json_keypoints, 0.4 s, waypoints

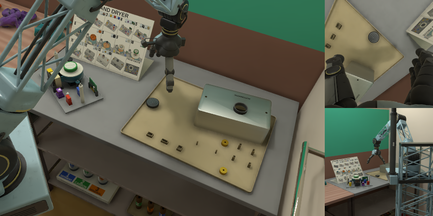R 705 284 1024, -1 3 -100, 25 97 2, 152, tips 0 -107 167, 30 104 169, 0 104 169, -30 105 169. Base. Camera 196 -561 1823, 37 59 -72, 89 -44 9
{"arm": {"points": [706.5, 281.4, 1144.3, 683.3, 201.0, 1022.5, 726.2, 367.9, 1026.1], "thumb": [0.0, -106.7, 166.9], "index": [30.3, 104.1, 169.5], "middle": [0.0, 104.0, 169.2], "ring": [-30.3, 104.6, 169.2]}, "base": [0.0, 0.0, 0.000]}

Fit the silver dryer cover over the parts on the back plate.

{"arm": {"points": [812.7, 177.2, 1143.9, 772.1, 102.7, 1023.0, 853.1, 254.7, 1024.9], "thumb": [0.0, -107.2, 166.7], "index": [30.3, 104.6, 168.9], "middle": [0.0, 104.7, 169.1], "ring": [-30.3, 105.3, 168.8]}}
